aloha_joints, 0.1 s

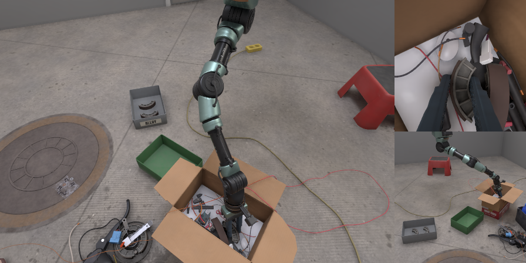R joints -41 73 -121 51 88 -35 -173, 271 539 132, 4 35 -94, 100 6 7, 27. Torso joints 14. Camera 471 693 967, -22 -59 -77, -94 35 0
[-0.719, 1.268, -2.116, 0.894, 1.530, -0.616, -3.017, 0.34, 0.014]

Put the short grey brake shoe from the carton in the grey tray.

[-0.697, 1.306, -2.125, 0.967, 1.500, -0.626, -2.957, 0.21, 0.014]
